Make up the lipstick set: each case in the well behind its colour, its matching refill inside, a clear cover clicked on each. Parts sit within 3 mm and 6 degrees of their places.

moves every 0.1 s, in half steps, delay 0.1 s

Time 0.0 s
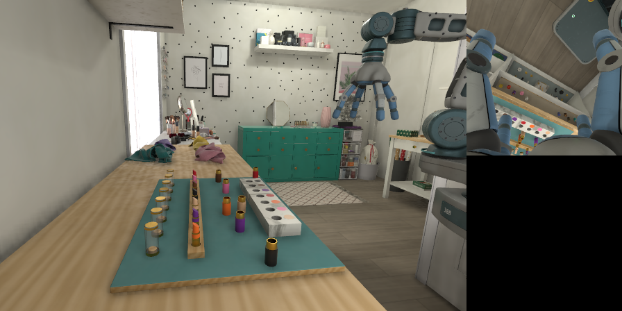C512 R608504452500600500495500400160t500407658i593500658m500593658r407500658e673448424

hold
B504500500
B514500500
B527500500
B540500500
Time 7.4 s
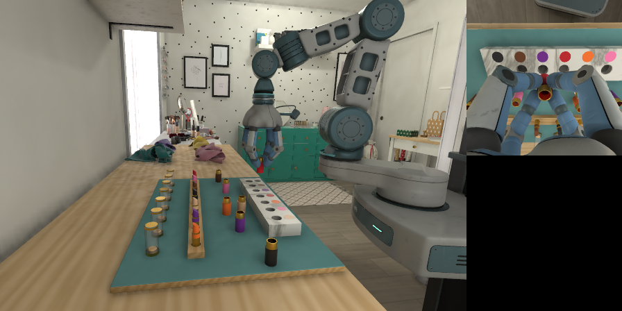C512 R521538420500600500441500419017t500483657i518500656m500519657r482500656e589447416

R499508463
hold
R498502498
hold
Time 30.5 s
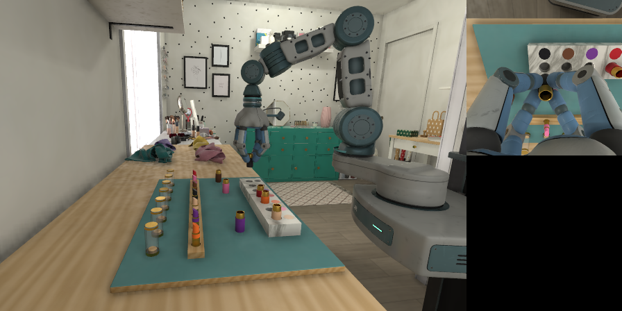C512 R516540446500600500442500419016t500484657i519500656m500519657r483500657e581447432

R500534502
R500550502
R502556502
R502546500
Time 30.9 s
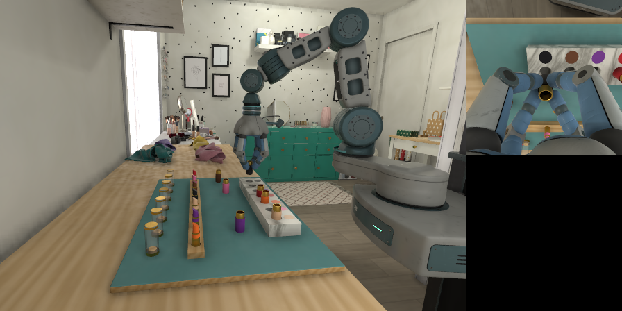C512 R516549446500600500442500419016t500484657i519500656m500519657r483500657e576448433

R500532500
R500526500
R500524500
R500516500
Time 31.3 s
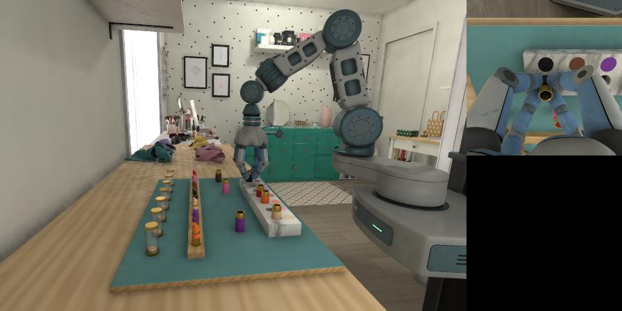C512 R516556446500600500442500419016t500484657i519500656m500519657r483500657e573449434

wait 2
R500500500t500507497i490500495m500489495r511500495
Rt500502499i497500498m500496498r504500498
R500500500t500499500i501500500m500501500r499500500
Rt500497500i503500500m500503500r497500500
Rt500495500i505500500m500505500r495500500
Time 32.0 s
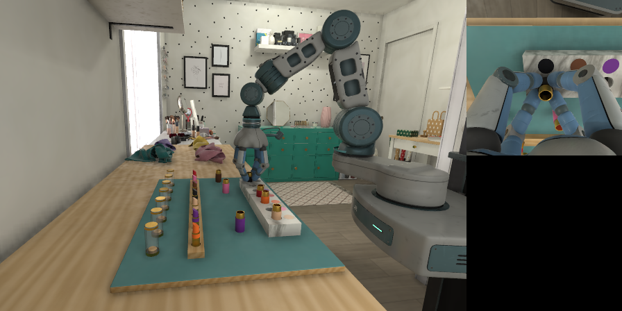C512 R516556446500600500442500419019t500483657i520500657m500521657r482500658e573449434

Rt500488500i511500500m500510500r489500500
Rt500490500i508500501m500508500r491500500
R500492500t500494500i504500501m500503500r494500500
R500480500
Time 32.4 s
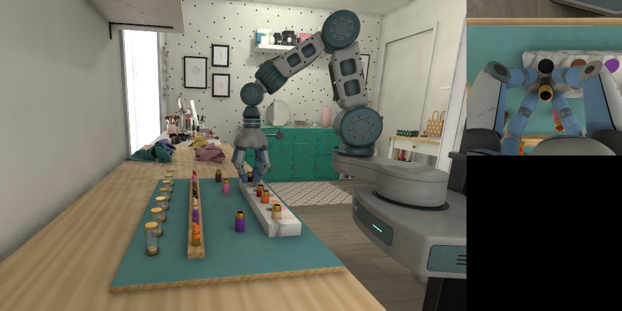C512 R516556446500600500442500419039t500472657i529500657m500529657r472500658e573449434

R496462501
R491446504
R474444518
R449458535
